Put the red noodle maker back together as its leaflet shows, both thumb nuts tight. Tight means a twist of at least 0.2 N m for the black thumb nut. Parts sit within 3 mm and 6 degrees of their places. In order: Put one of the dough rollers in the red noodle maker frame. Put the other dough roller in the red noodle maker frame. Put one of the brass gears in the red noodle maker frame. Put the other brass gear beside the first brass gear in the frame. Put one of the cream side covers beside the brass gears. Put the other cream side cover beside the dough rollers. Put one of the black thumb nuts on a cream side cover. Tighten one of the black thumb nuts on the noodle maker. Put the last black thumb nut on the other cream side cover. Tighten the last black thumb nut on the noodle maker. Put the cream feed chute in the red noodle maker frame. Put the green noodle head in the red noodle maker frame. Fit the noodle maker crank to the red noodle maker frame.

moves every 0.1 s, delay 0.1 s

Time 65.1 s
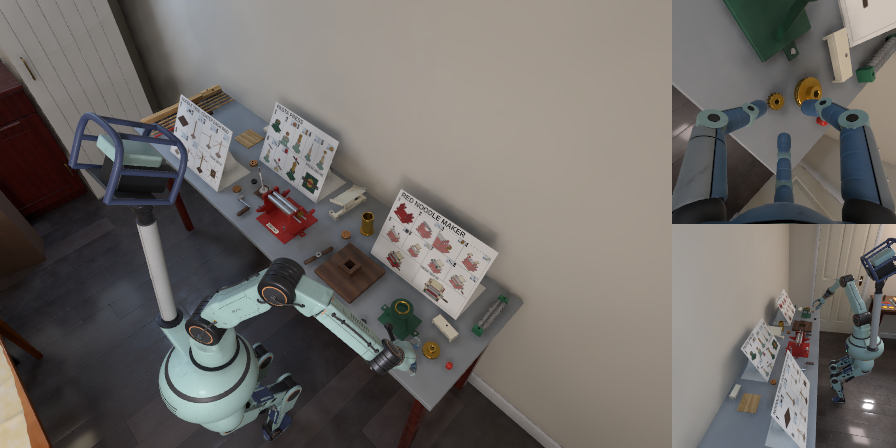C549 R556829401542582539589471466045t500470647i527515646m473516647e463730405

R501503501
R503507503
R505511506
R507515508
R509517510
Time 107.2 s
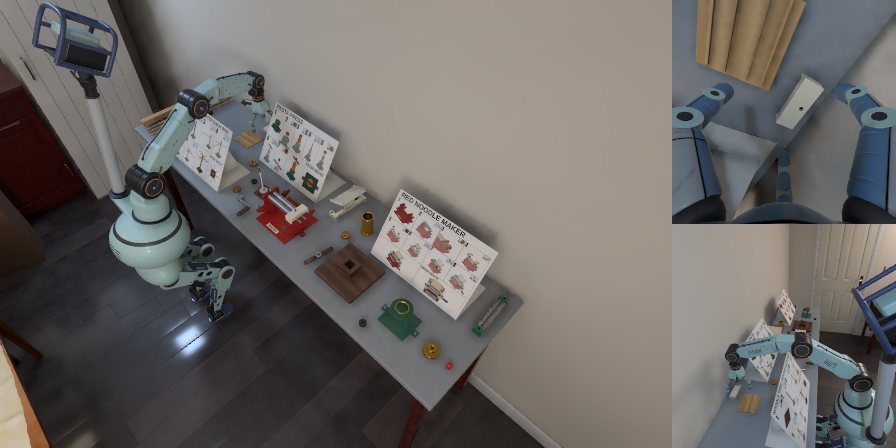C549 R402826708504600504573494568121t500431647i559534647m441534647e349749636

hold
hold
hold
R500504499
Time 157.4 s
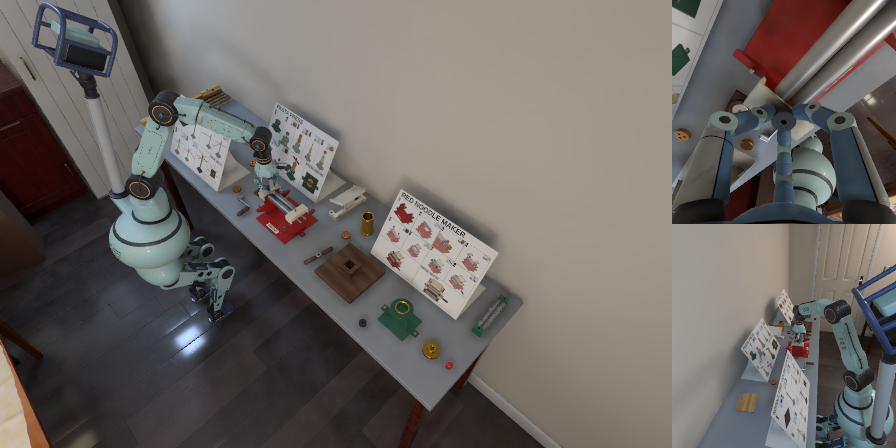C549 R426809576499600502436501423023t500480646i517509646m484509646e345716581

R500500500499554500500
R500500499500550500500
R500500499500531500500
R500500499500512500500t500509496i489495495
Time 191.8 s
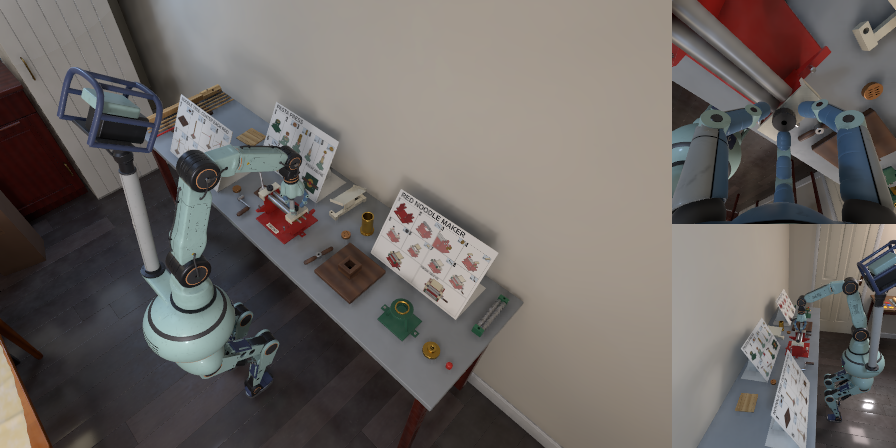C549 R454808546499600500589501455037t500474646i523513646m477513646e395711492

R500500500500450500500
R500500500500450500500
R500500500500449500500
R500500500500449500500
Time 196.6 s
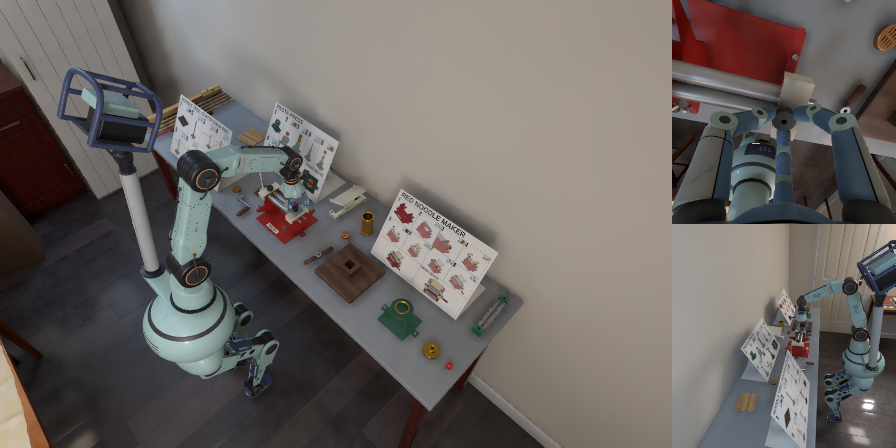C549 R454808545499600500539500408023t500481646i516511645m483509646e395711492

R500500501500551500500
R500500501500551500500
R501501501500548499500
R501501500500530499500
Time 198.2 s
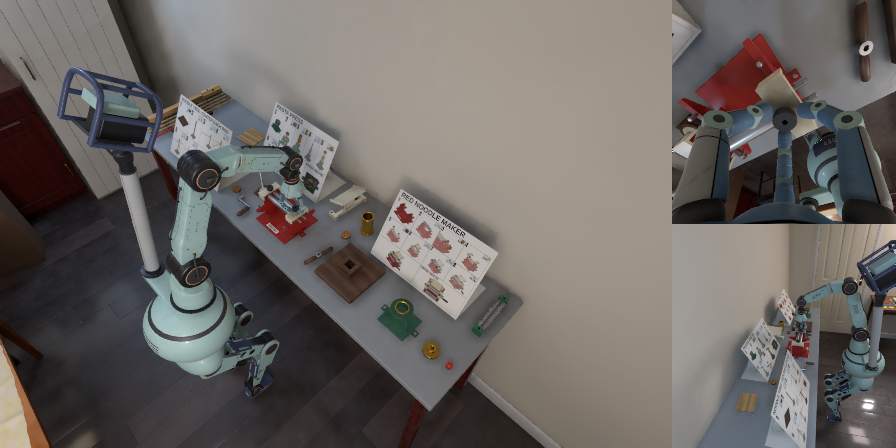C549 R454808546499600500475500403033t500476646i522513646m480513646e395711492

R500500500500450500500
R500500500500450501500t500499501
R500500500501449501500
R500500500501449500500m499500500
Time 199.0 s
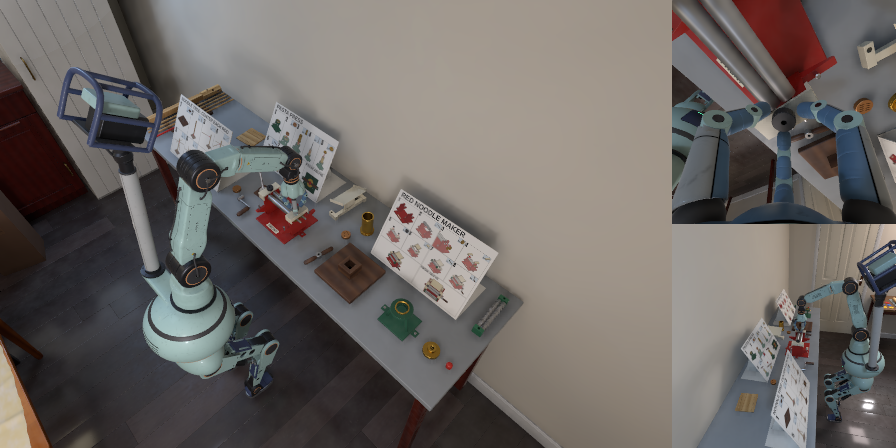C549 R454808546500600500596500473036t500474647i522513646m477513646e395711492

R500500500500449500500
R500500500500450501500
R500500500500450501500
R500501500500450500500
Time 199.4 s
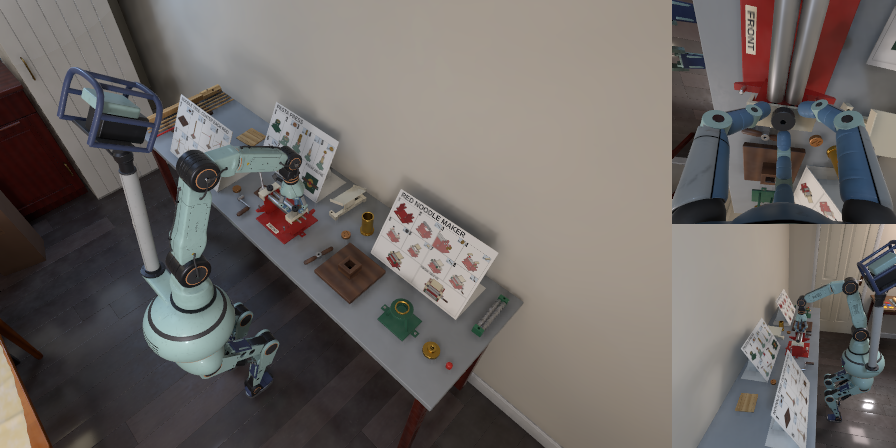C549 R454808546499600501583500556037t500474647i523514647m477513646e395711492

R500500500500449500500
R500500500500448500500
R500500500500449500500
R500500500500450500500
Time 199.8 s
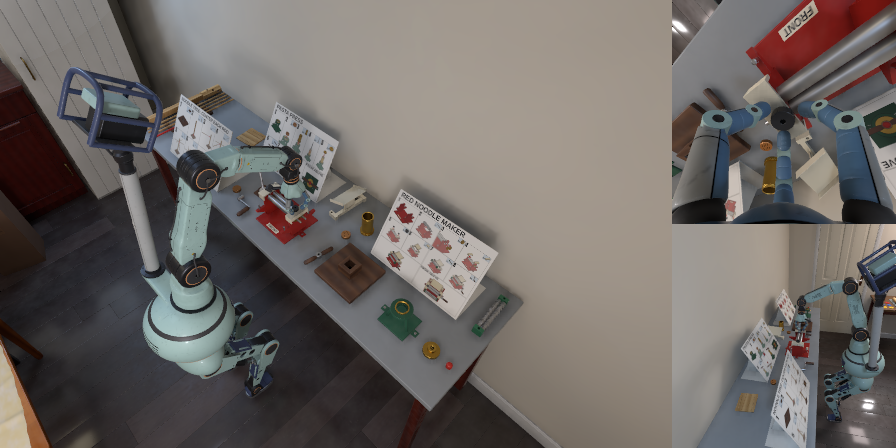C549 R454808546499600501528500596037t500474647i523514647m477513646e395711492

R500500500500449500500
R500500500500449500500
R500500500500448501500
R500500500500449501500
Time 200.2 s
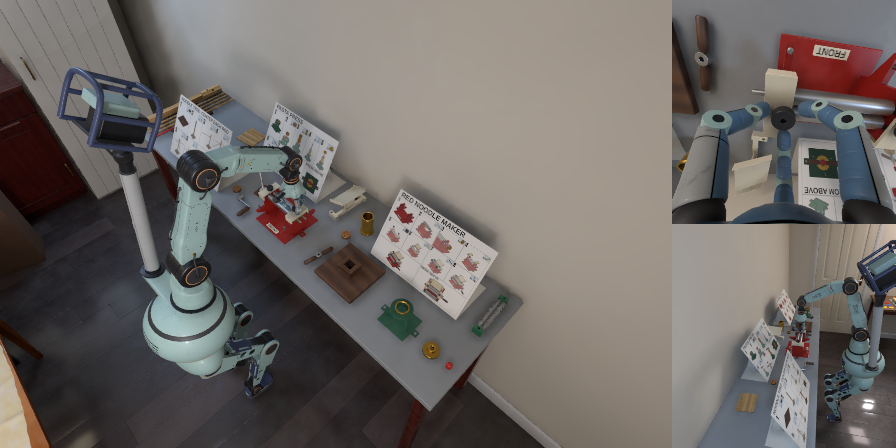C549 R454808546499600501453499588037t500474647i523514647m477513646e395711491

R500500500501449500500
R500500500501449500500t500506500i495497500m504498501
R500500500500449500500m509495501
R500500500500450500500t500506500i495497500m509495500
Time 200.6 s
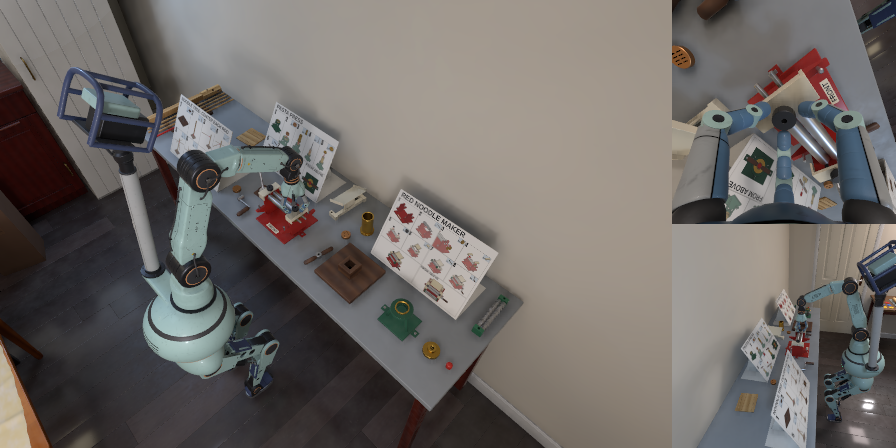C549 R454808546498600501405498530036t500475647i523513647m477513646e395711492

R500500500500450500500t500506500i495497500m506497500
R500500500500453500500t500501499i498499499m502499499
R500500500500471500500t500504498i494496497m507498497
R500500500501494500500t500507496i491493494m512495494
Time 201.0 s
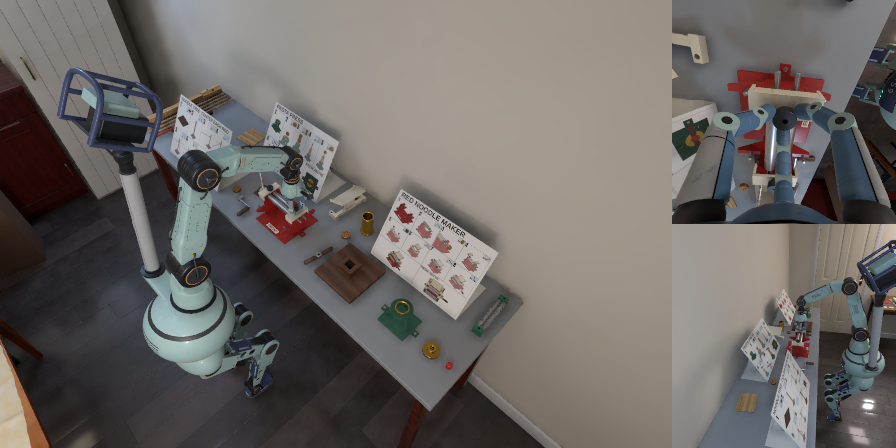C549 R454808546498600500410499456025t500480647i518511648m483509648e395711492

R500500500500521500500i490493495m512495494
R500499500500541500500t500506498i492494496m510496496
R500499500500549499500
R500499500500551499500t500507497i490495495m510494495
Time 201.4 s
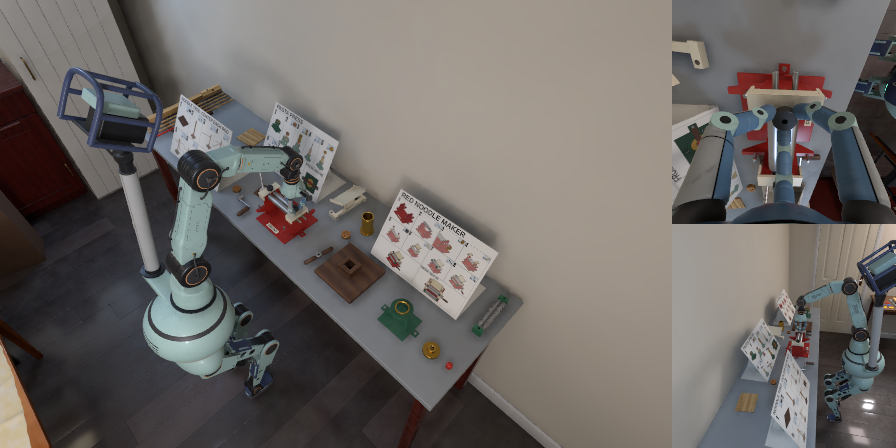C549 R454808546498600500402498479023t500481646i518510647m484509647e395711492

R500500500500553500500t500508497i488495495m511493495
R500500500500553501500t500509496m511493494
R500499500499551500500
R499500500499551500500
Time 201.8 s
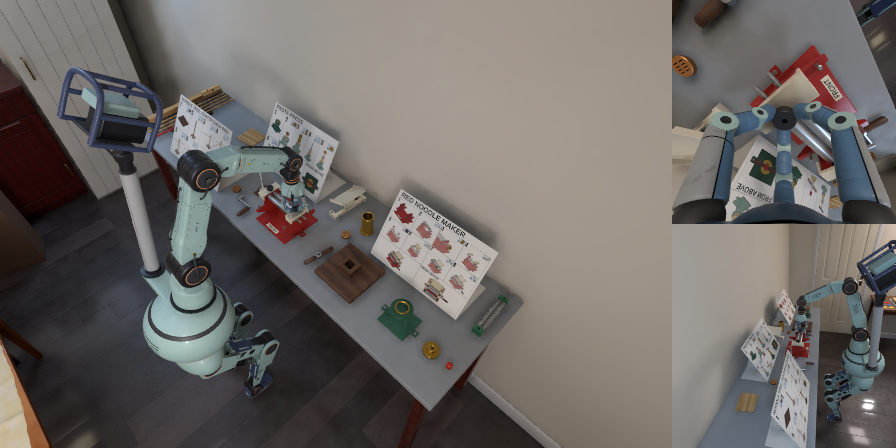C549 R454808546499600501416498555023t500481647i518510647m484509647e395711492

R499500500500551500500m512494494
R499499500500552500500
R499499500500552500500
R499500500500552500500
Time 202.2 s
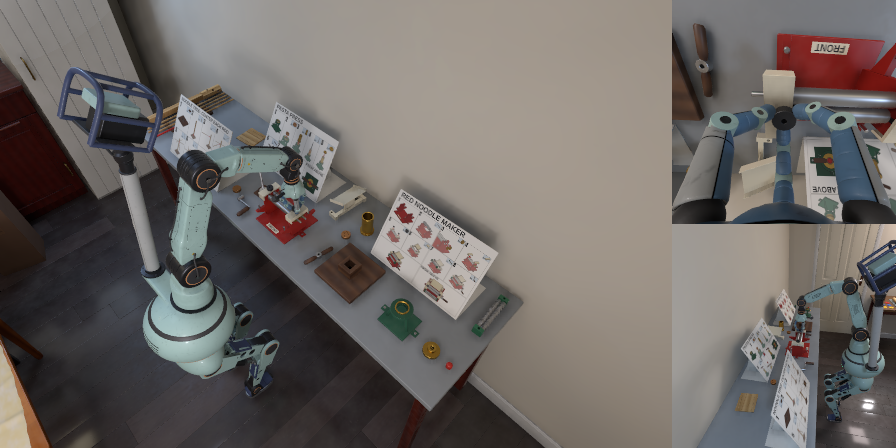C549 R454808545499600501479499598022t500480647i517510646m484508647e395711492

R499500500500552500500
R499500501500552500500
R499500501500551500500
R499500501500552500500
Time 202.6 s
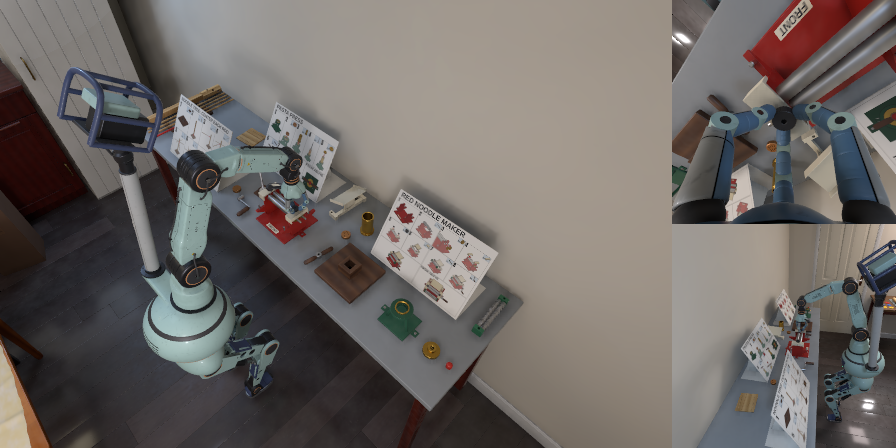C549 R454808545499600501554500584022t500481646i517510646m484508647e395711492

R499500501500553500500
R499500502500553500500
R500500502500552500500
R500500501500551500500
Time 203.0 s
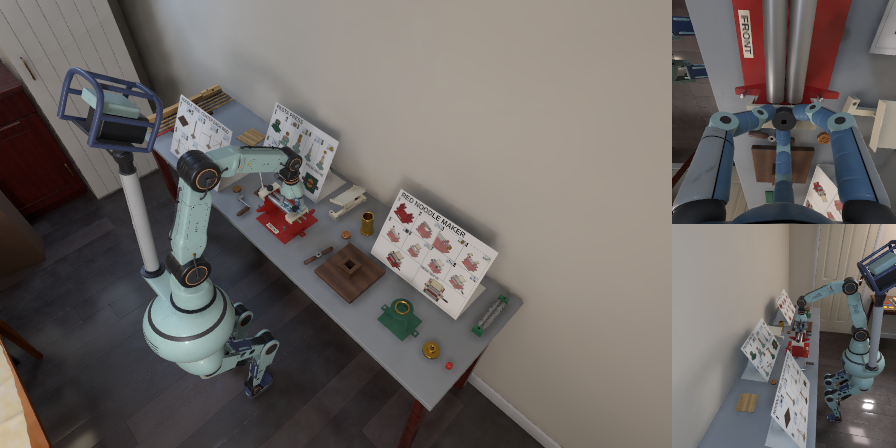C549 R454809545499600500599501510022t500481646i517510646m483509647e395711492

R500500501500552500500
R500500502500553499500
R500500502500552499500
R500499501500551500500
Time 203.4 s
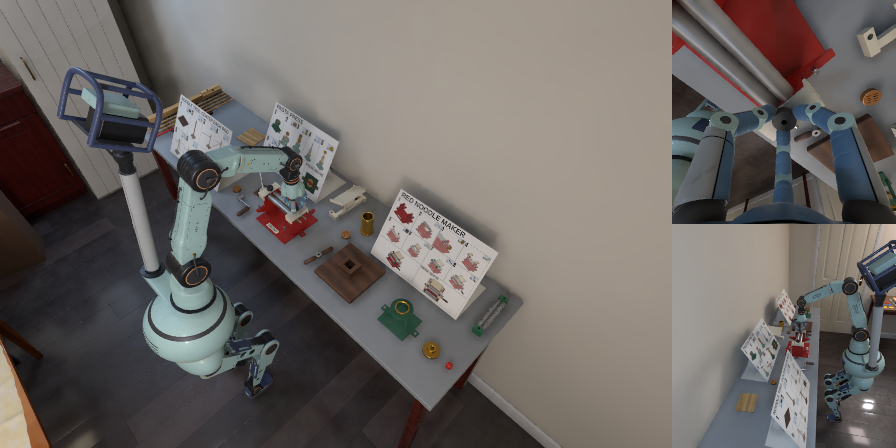C549 R454809545499600500583500444022t500481646i517510646m483509647e395711492

R501500501500552500500
R501500501500553500500
R501500501500552499500
R501500501500551499500
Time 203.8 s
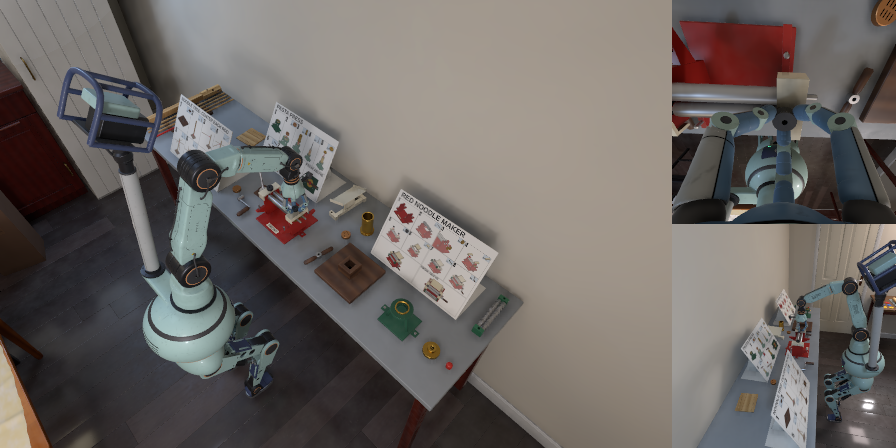C549 R453809545499600500519500402022t500481646i517511647m484509647e395711492

R501500501500551500500
R501500500500548500500
R500500500500529500500
R500500500500510500500
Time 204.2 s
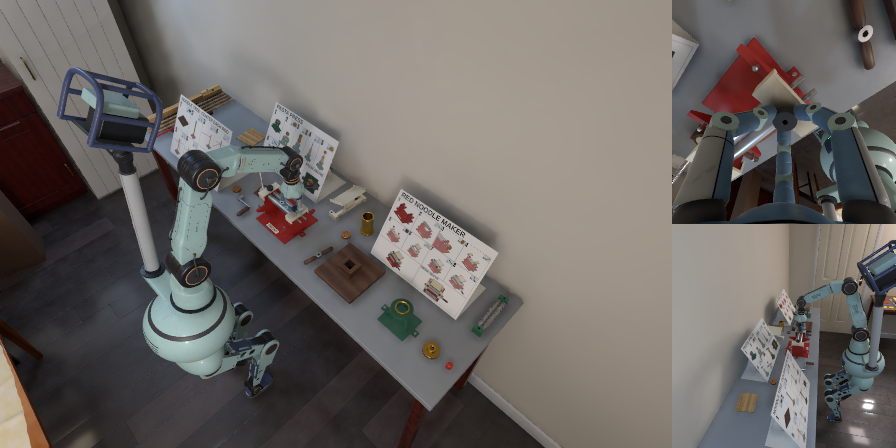C549 R454809546499600500446499416022t500482646i517511647m484509647e395711492

Rt500506498i491494496m512495495
Rt500504498i492495496m510496495
Rt500503499i494496498m508497497
R501500500500498500500t500501499i498499499m502499499
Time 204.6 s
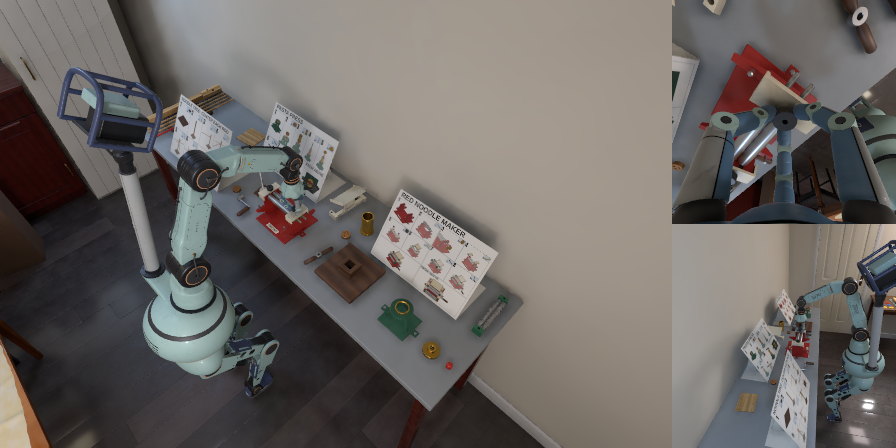C549 R453809546499600500438499421023t500481646i518511647m484509647e395711492

R501500500500497500500t500499500i501501500m499500500
R500500500500495500500t500497500i503502500m497501500
R500500500500490500500t500495500i504502500m496503500
R500500500500473500500t500494500i505502500m494504499
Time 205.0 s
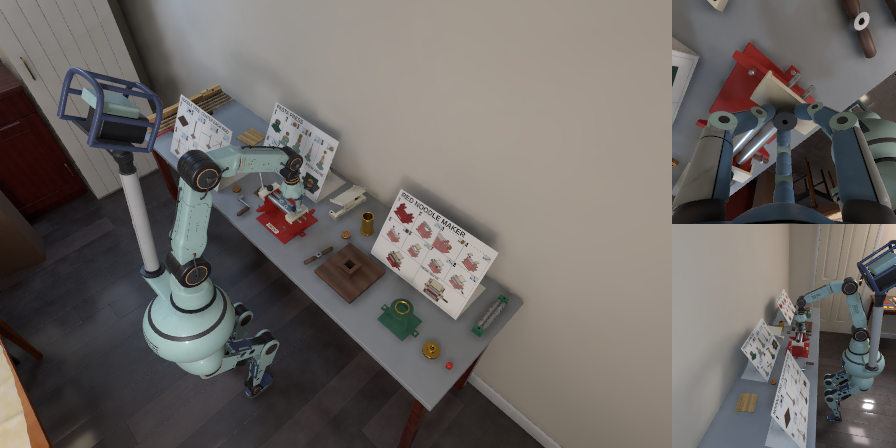C549 R454809546499600500444499417027t500479646i519512647m482510647e395711492

R500500500500457500500
R500499500500450500500i502500500m497502500
R500499500500449500500
R500500500501448500500
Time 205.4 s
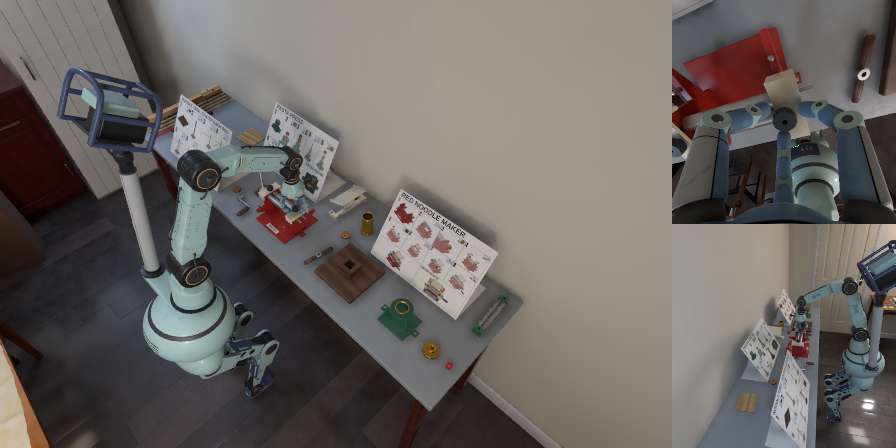C549 R454808546499600500505500400038t500474646i523513647m477514647e395711492

R500500500501449500500
R500500500500448500500
R500500500500448500500
R500500500500448501500
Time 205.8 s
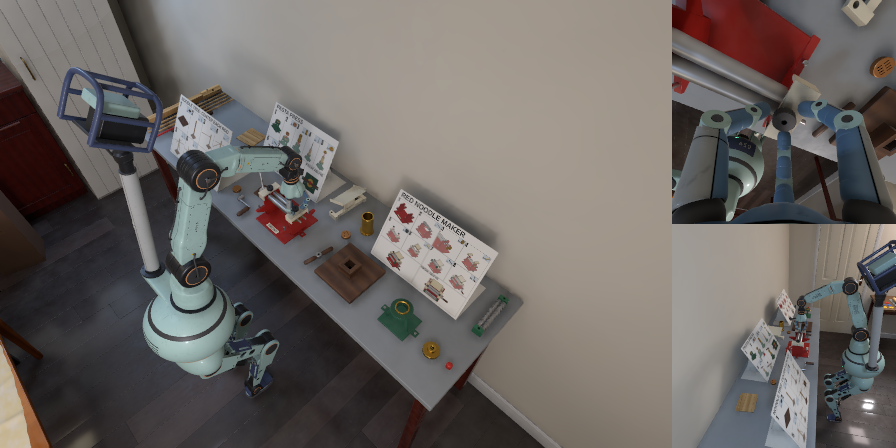C549 R454808546500600500575500433038t500474646i524513647m476514647e395711492

R500500500500448501500t500505500i494497499m506496499
R500500500500448500500t500501500i497499499m503498499
R500500500500449500500t500505498i493496497m507496497
R500500500500448500500t500505500i496498500m504498500
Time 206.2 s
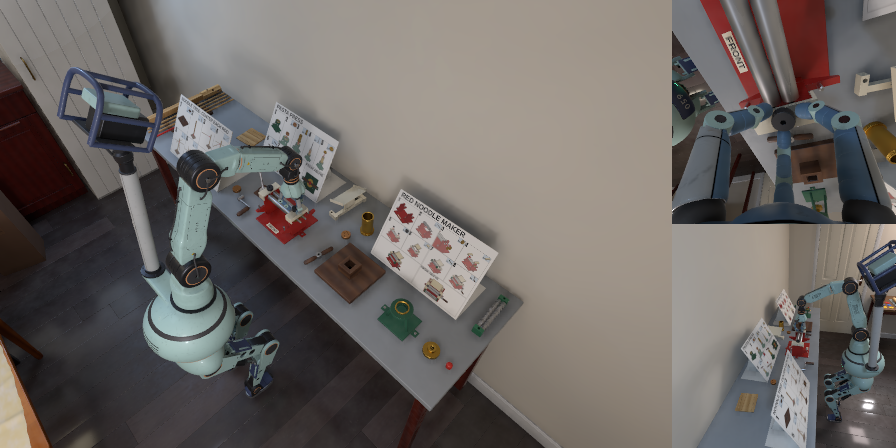C549 R454808546500600500599500517030t500476646i519511646m480511646e395711492

R500500500500452500500t500504501
R500500500500470500500t500502501m498502501
R500500500500493500500t500497500i497498500
R500500500500521500500t500503499i498498499m504498499
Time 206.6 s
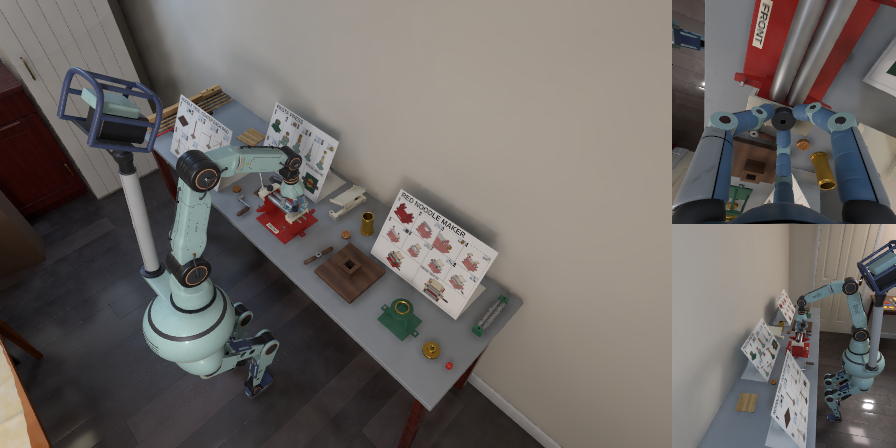C549 R454808546500600500582500557026t500479647i517510647m480511647e395710491

R500500500500543500500t500507498i494496497m509495497
R500500500500552500500t500507498m508495497
R501501500500553500500t500506498i493497497m508495497
R500501500500553500500t500506497i491497496m508494496
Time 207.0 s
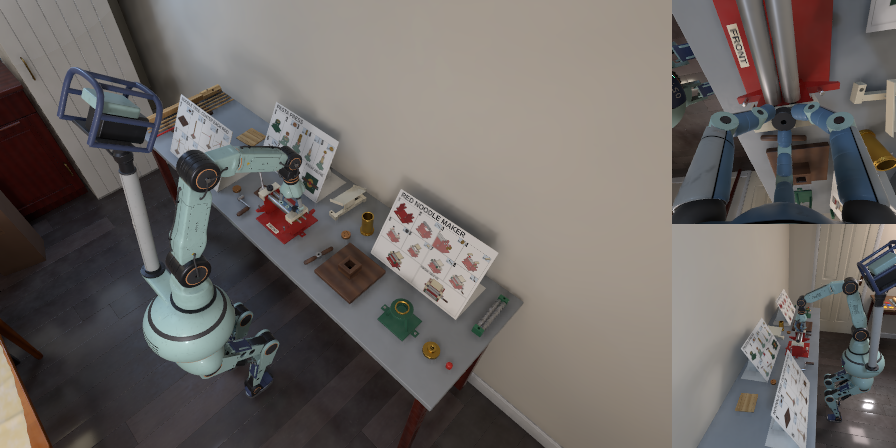C549 R454808546500600500600500499023t500481647i517508646m483511646e395711492

R500500500500554500500t500507497i490496496m509493496
R500500500500554500500t500508497i489495495m510493495
R500500500500553500500
R500500500500553500500
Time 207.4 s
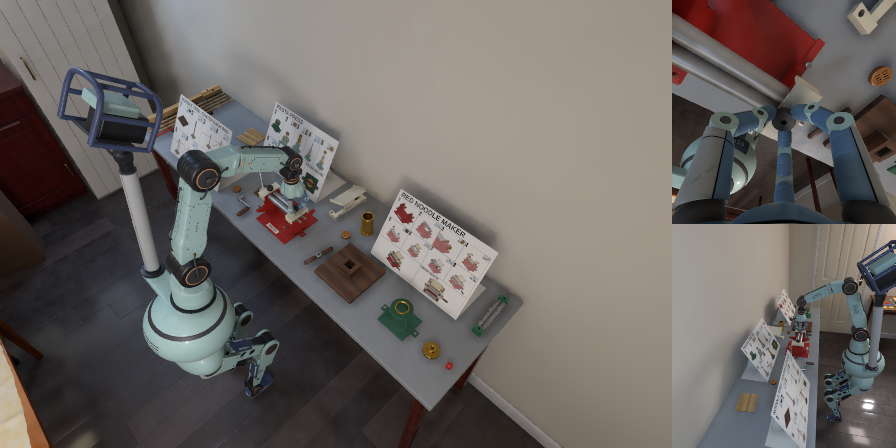C549 R454808546499600500567501426023t500481646i516509646m483511646e395711492

R500500500499553500500m510492495
R499500500499554500500
R499500500500554499500
R499500500500554499500i490496495
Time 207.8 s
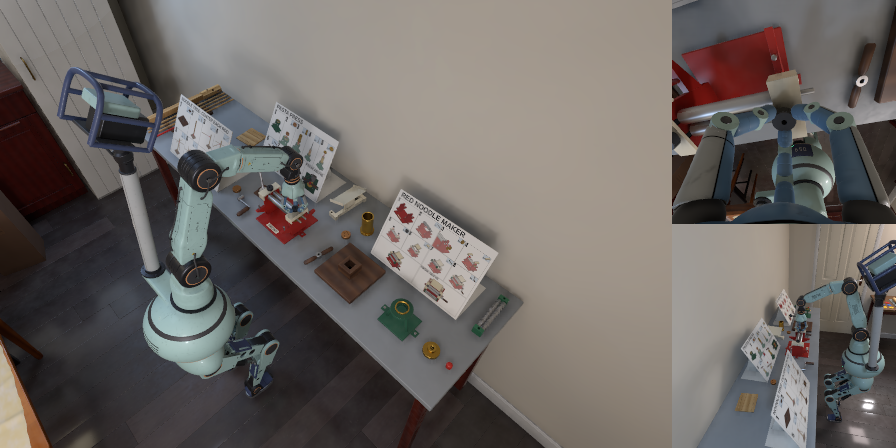C549 R454808545499600500493500400022t500481646i517508646m483511646e395711492

R499500501500551500500
R500500501500531500500
R500500501500511500500i488496494
hold
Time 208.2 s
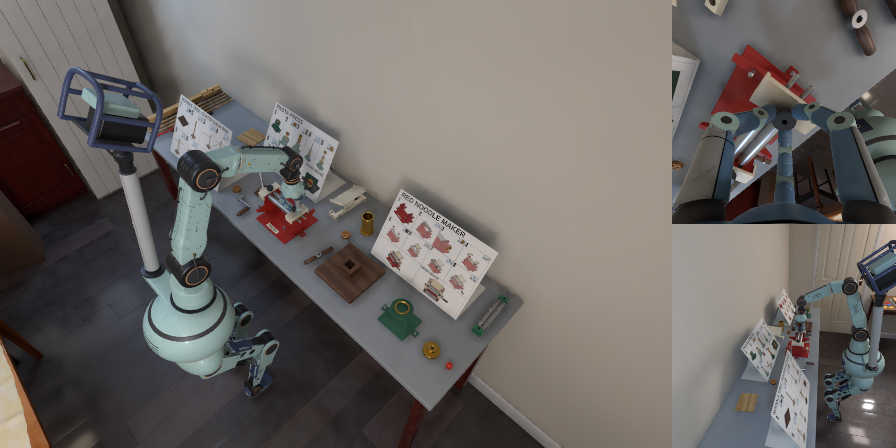C549 R454808545499600500438500421022t500481646i517509646m484511646e395711492

hold
R499500501500498500500t500504499i494498498m505496498
R499500501500496500500t500499500i500499500m501500500
R499500501500494500500t500498500i502501500m498501500
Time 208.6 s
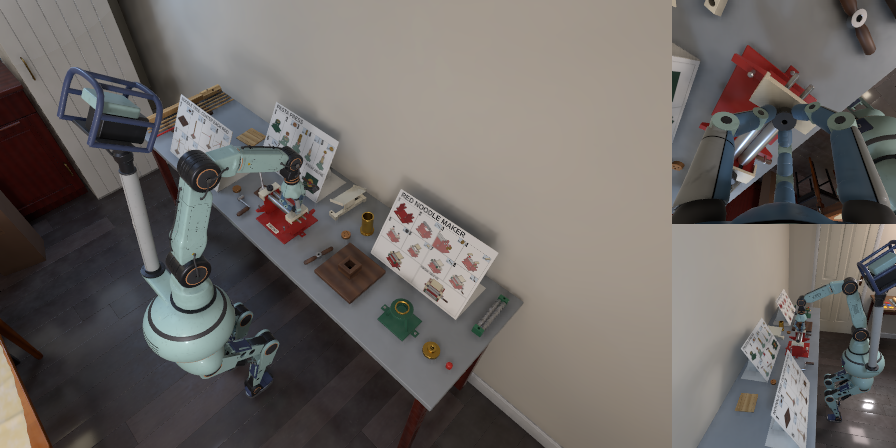C549 R454808545499600500439500420023t500481647i517509646m483511646e395711492

R500500501500489500500t500496500i504502500m496502500
R500501500500473500500t500493500i505503500m494503500
R500501500500456500500t500494500i505503500m495502500
R500500500500448500500i502502500
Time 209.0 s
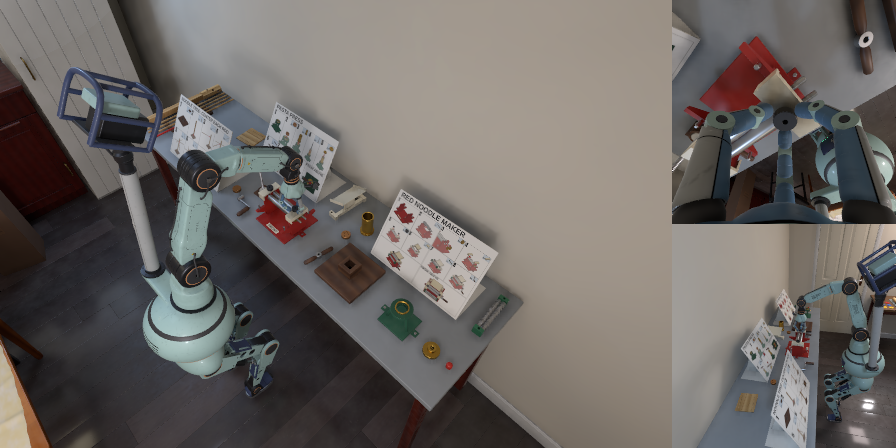C549 R454809546499600500466500406033t500476647i522511646m479513646e395711492

R500500500500446500500t500499500m499500500
R500500500500447500500
R500500500500447500500m500499500
R500501500500448501500
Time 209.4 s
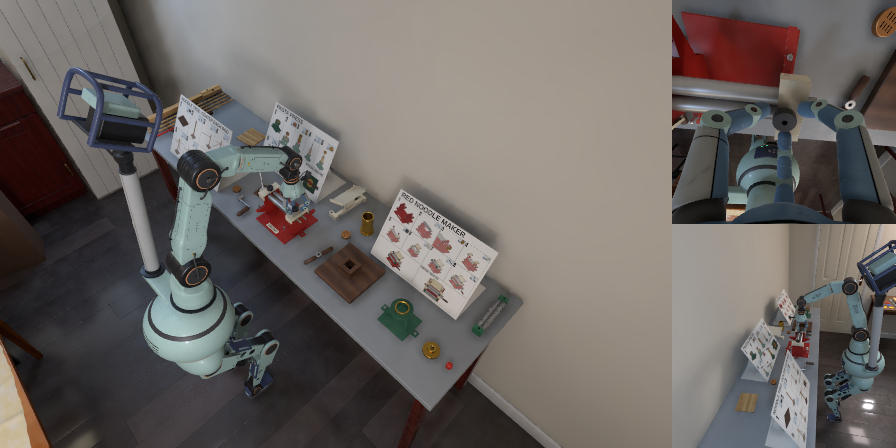C549 R454808546500600500545500411037t500473647i523513646m477514646e395711492

R500501500500447501500
R500500500501446500500
R500500500501447500500
R500500499500447500500
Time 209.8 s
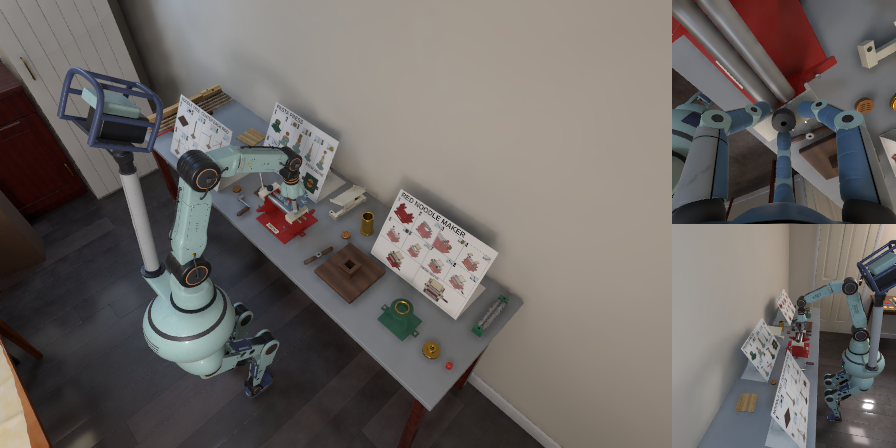C549 R454809546500600501596500471037t500473647i523513646m477513646e395711492

R500500500500447500500
R500500500500447500500
R500500500500448500500
R500500500500448500500
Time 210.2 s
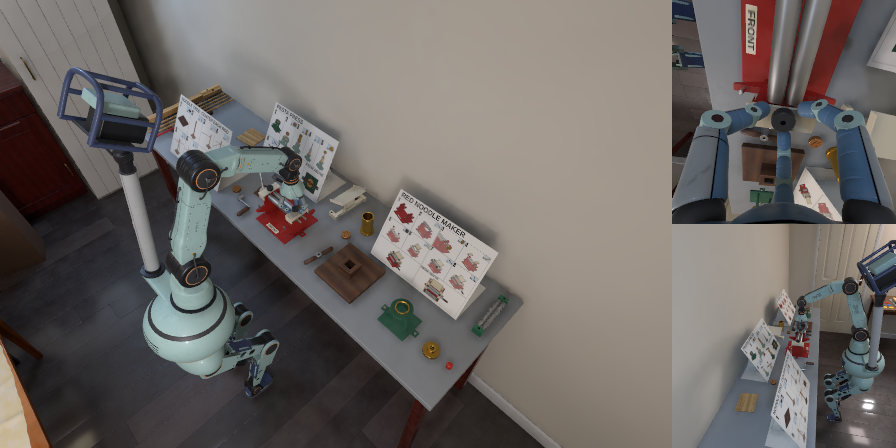C549 R454809546500600501587500550037t500473647i523513646m477513646e395711491

R500500500500446501500
R500500500500446501500
R501500500500447500500
R500500500500447500500
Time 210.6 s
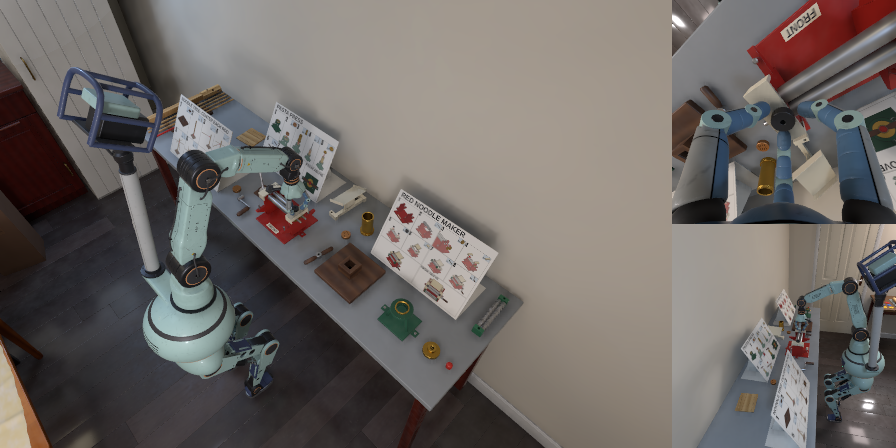C549 R454809546499600501523499597037t500473647i523513646m477513646e395711492

R500500500500448500500t500506500i495497500m505497500
R500500500500446500500t500504499i498499499m502499499
R500500500500446500500t500509496i489494495m511494495
R500500500500446500500t500505500i496498500m504498500
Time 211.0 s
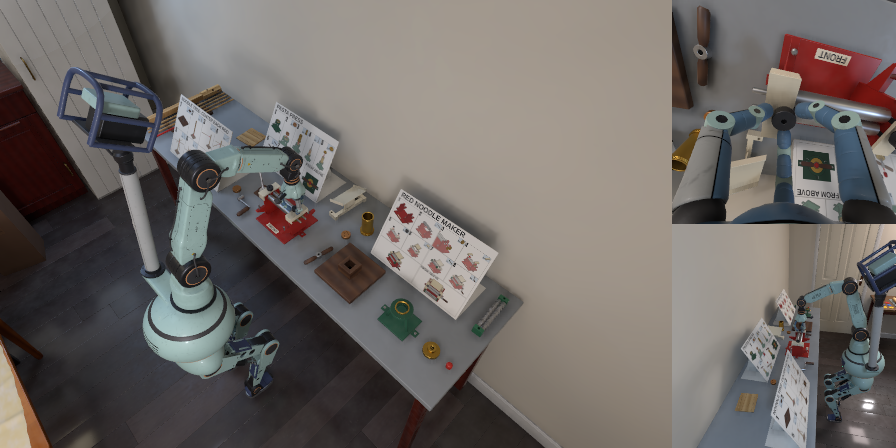C549 R454809545499600501446499584030t500478646i520511646m480511646e395711492

R500500500501450500500t500498501i495497501m501499501
R500500500500470500500t500503499i496497499m504498499
R500501500500493500500t500512494i485490491m515492492
R500500501500520500500t500517491i480487486m521489487
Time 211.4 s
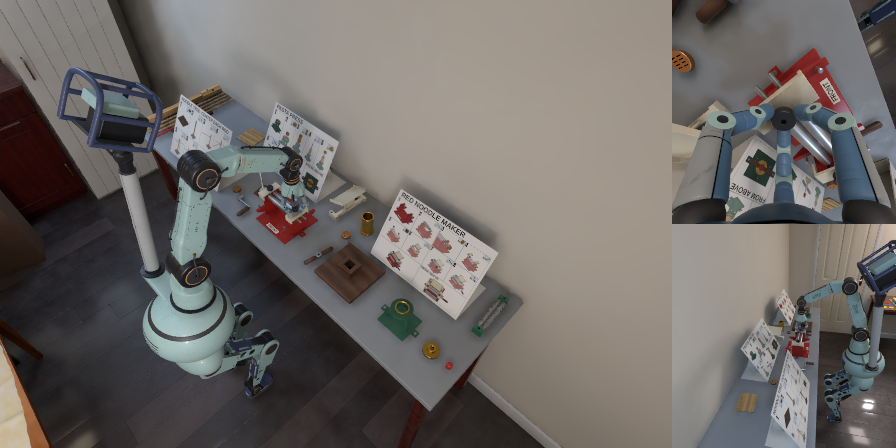C549 R454809545499600500409499541024t500479646i517511646m483509646e395711492

R500500500500541500500t500512494i485490490m515492491
R500500500500550500500t500513494i483491490m515491491
R500499500500550500500t500515493i481490488m517489489
R500499500500550500500t500517491i478488486m519488487
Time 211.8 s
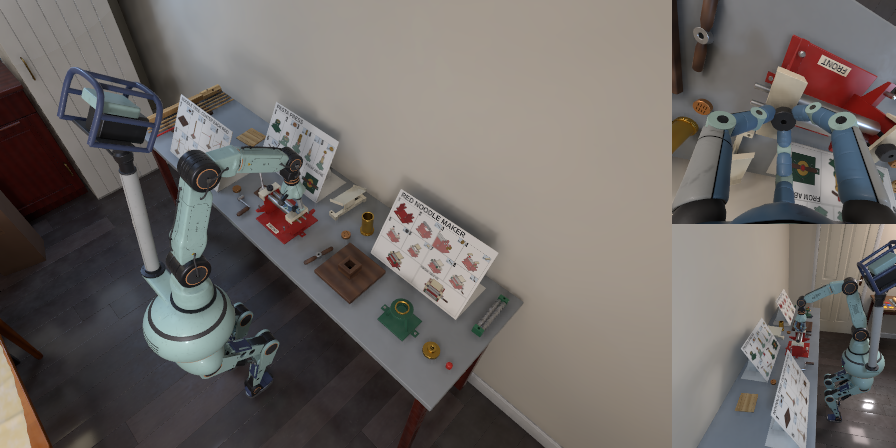C549 R454809546499600501457499590022t500480645i516510645m485509645e395711492

R500499500500551500500t500518491i477488485m521487486
R500499500500552500500
R500499500500548500500
R499499500500529500500
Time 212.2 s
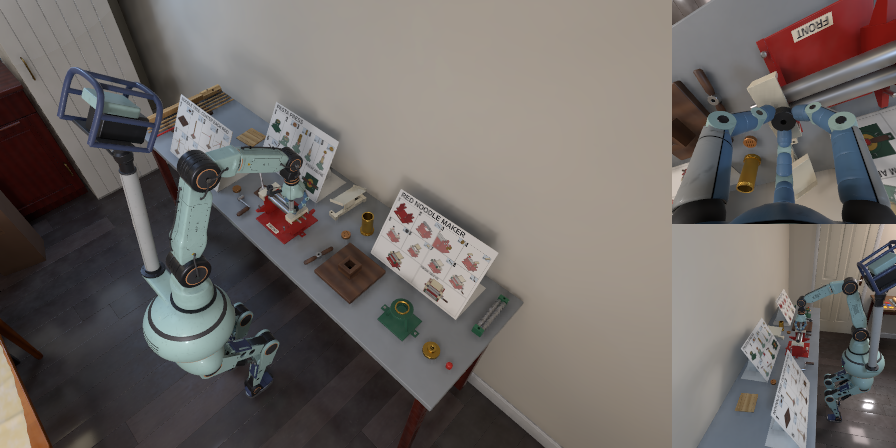C549 R454809545499600501530499595021t500480645i517509645m486510644e395711492

R499499501500511500500
hold
R499499501500500500500i475491485m518485486
R499499501500502500500
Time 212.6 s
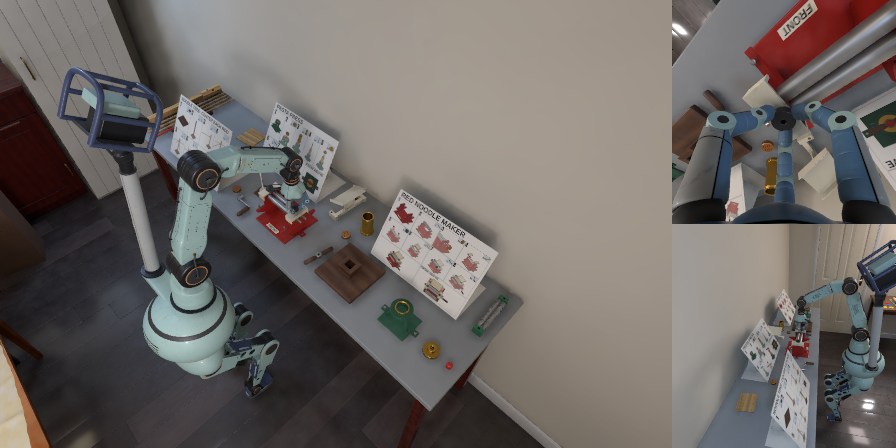C549 R454809545499600501539499592021t500480645i517508645m486510644e395711492

R499499501500513500500
R499499500500525500500
R499499501500531500500
R499499501500531500500t500518490i475492485m517483487
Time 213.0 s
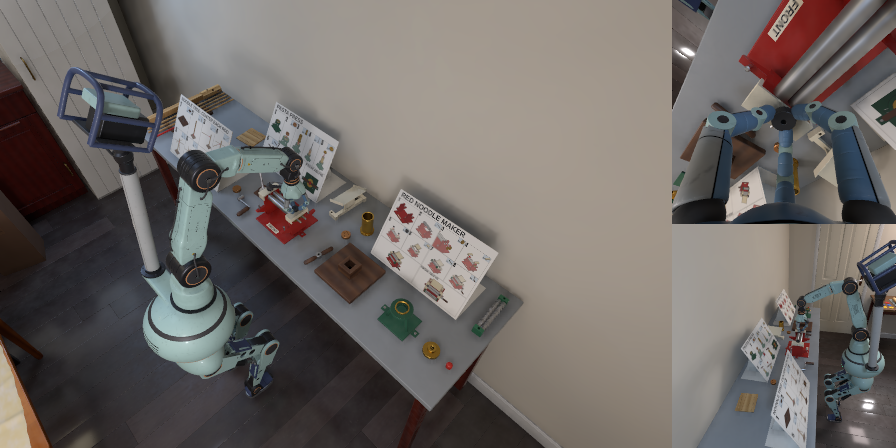C549 R454809545499600501561500579022t500480645i517508645m487511644e395711492

R499499500500519500500
R500499500i476495486m515478486
Ri475496487m514476486
hold
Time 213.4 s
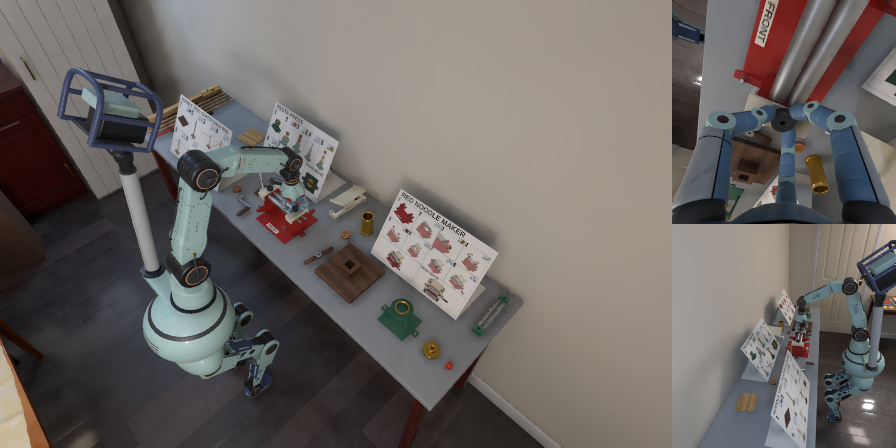C549 R454809546499600501577500564021t500481645i517506644m488514644e395711492

Rt501518491i475498487m514475486
hold
Ri474499487m513474486
R499498500
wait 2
Rt501519490i478495488m515475484
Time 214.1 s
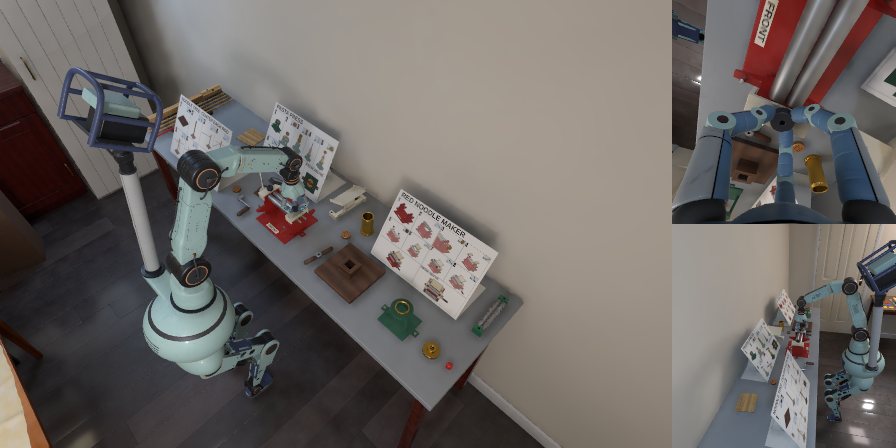C549 R454809546499600501577500564021t500480645i514510644m485511645e395711492

hold
R500499499500511500500
R500499499500529500500
R500499500500532500500
R499499500500518500500
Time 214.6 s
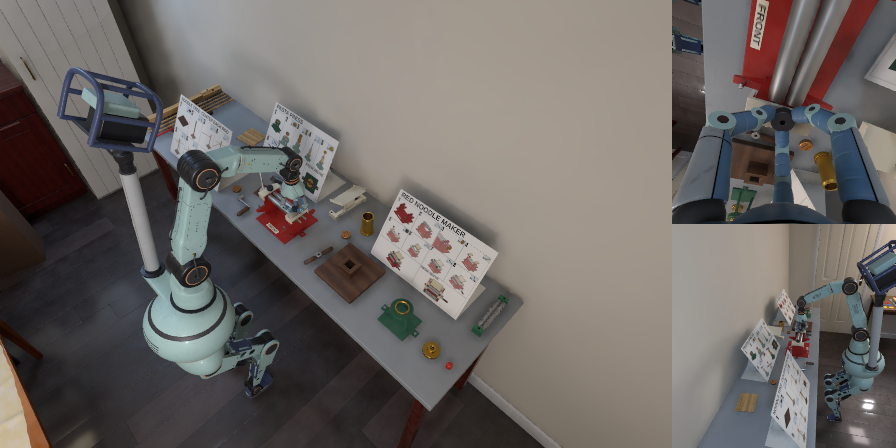C549 R454809546499600501588500548021t500480645i514510644m483507645e395711492

hold
Rt501519490i477496487m518480485
hold
Rt500510496i488497495m511491494
Rt500499500i500499500m500499500
Rt500498500i502501500m498501500
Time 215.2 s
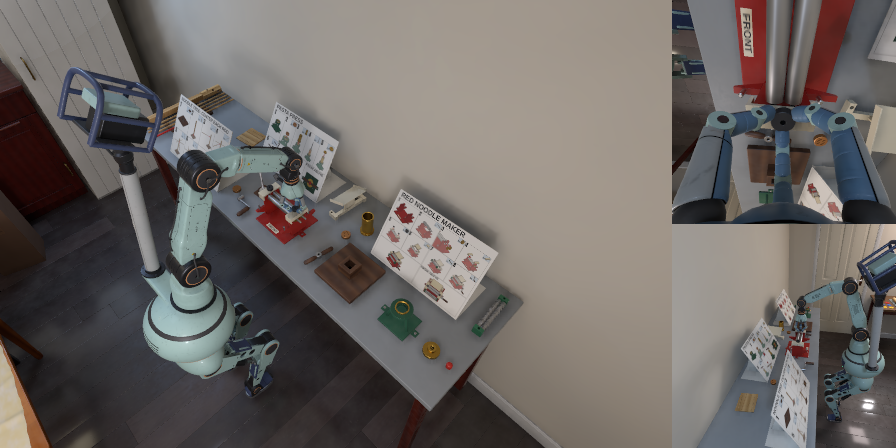C549 R454809545499600501594500534022t500480645i515509645m483508645e395711492

Rt500496500i503502500m496501500
Rt500494500i506504500m494502500
R500500500t500493501i507505501m494504501
Rt500495501
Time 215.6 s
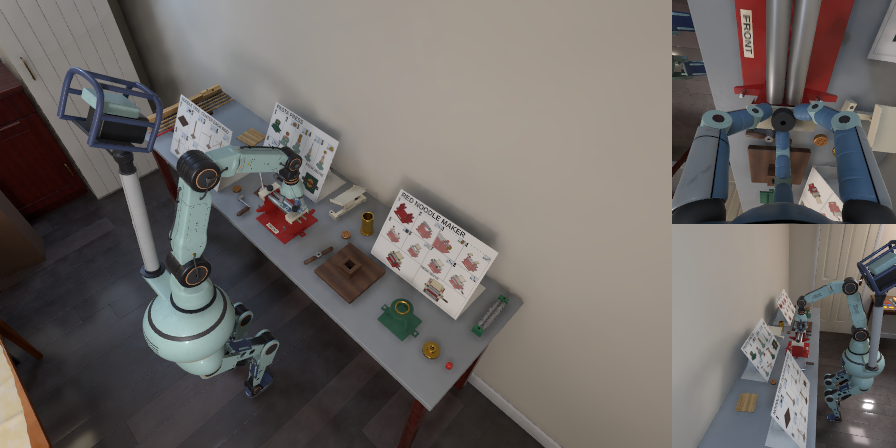C549 R453809546499600501594500534032t500475645i520512645m478510645e395711492

Rm498503501
Ri502501501
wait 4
R500501500
hold
